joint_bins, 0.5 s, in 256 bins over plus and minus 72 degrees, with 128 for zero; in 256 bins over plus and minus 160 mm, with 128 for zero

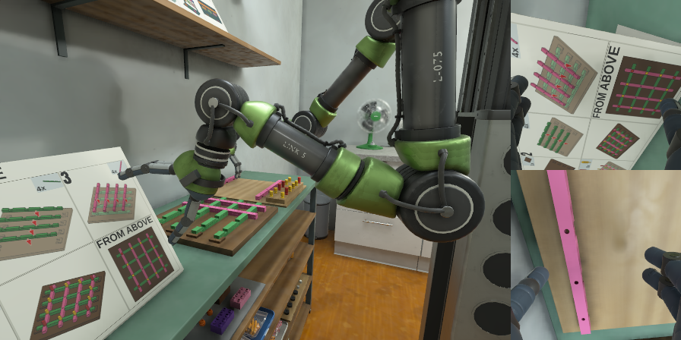R joints 16 34 61 12 -59 161, 709 -383 63, -3 0 -100, -100 0 3, 96, tips 0 -57 146, 12 56 147, -12 55 147. L joints 12 -15 135 0 -104 0, 471 301 167, 81 17 -56, -55 -12 -83, 126, tips 0 75 145, 12 -74 147, -12 -74 147. Torso joints 663. Base. Camera 101 659 336, 40 -89 -21, -91 -41 0

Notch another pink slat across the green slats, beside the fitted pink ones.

127 133 114 130 139 126 116 128 140 128 128 115 128 128 114 128 128 128 128 128 128 128 255 128 128 128 128 128 128 128 128 128 128 128 128 128
